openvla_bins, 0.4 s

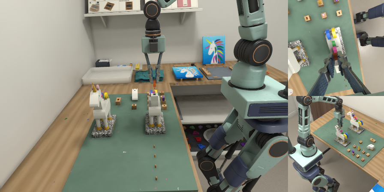R 45 -78 878, 5 91 42, 100 -4 -2, 11. Base. Camera 547, -4 -91 -42

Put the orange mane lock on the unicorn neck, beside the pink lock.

127 148 126 128 128 128 14 128 128 128
